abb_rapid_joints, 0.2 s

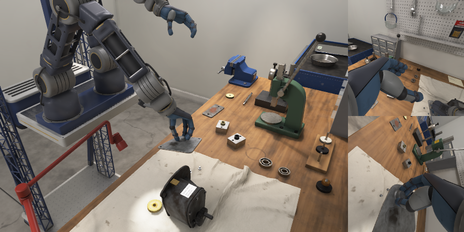R joints 3 30 7 108 -127 -25 62, 723 -49 151, 22 -18 -96, 37 93 -9, 17, tips 13 25 104, 20 54 106, 4 54 105, -10 48 102. L joints -5 -19 -6 128 6 10 59, 620 115 447, 58 -57 -58, -69 -73 3, 66, tips 12 -1 105, 17 -80 105, 3 -78 105, -10 -79 102. Torso joints 626. Camera 1123 -674 704, -48 70 -54, 83 56 -1
T_ROB_R: MoveAbsJ [3.3,30.4,7.0,107.9,-126.7,-25.2,62.0], vmax, fine, tool0;
T_ROB_R: g_MoveTo 17.0;
T_ROB_R: Set_thumb [13.2,24.6,104.0];
T_ROB_R: Set_index [19.7,53.9,105.7];
T_ROB_R: Set_middle [4.0,54.5,105.4];
T_ROB_R: Set_ring [-10.2,48.3,102.3];
T_ROB_L: MoveAbsJ [-4.9,-19.1,-6.4,127.9,6.1,10.2,59.1], vmax, fine, tool0;
T_ROB_L: g_MoveTo 65.7;
T_ROB_L: Set_thumb [12.5,-0.9,104.6];
T_ROB_L: Set_index [17.3,-79.9,105.4];
T_ROB_L: Set_middle [3.5,-78.5,104.9];
T_ROB_L: Set_ring [-10.4,-79.0,102.0];
Set_torso [625.7];

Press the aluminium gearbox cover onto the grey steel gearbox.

T_ROB_R: MoveAbsJ [3.1,29.6,4.8,104.7,-132.7,-30.1,59.1], vmax, fine, tool0;
T_ROB_R: g_MoveTo 2.1;
T_ROB_R: Set_thumb [16.9,49.8,93.8];
T_ROB_R: Set_index [17.1,35.6,98.6];
T_ROB_R: Set_middle [3.7,45.8,102.2];
T_ROB_R: Set_ring [-10.2,48.9,102.3];
T_ROB_L: MoveAbsJ [-14.0,-13.4,-13.6,124.4,10.0,14.2,54.0], vmax, fine, tool0;
T_ROB_L: g_MoveTo 60.5;
T_ROB_L: Set_thumb [13.0,-9.5,104.6];
T_ROB_L: Set_index [17.3,-74.3,105.9];
T_ROB_L: Set_middle [3.5,-75.4,104.9];
T_ROB_L: Set_ring [-10.4,-76.0,102.0];
